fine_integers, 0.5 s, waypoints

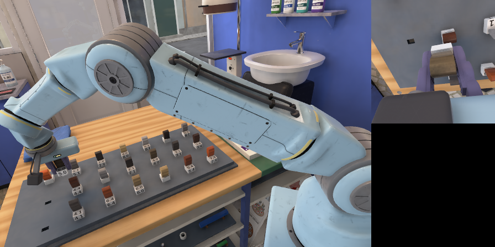R 746 96 125, 21 -16 -97, -64 -77 -1, 25. Base. Camera 178 362 495, 41 -78 -48, -91 -41 -10
74551,9605,12499,28564,-10320,3821,2486,0,0,0

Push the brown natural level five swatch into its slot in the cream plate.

62282,-5754,13830,28448,-10390,3822,0,-15,-13,-2
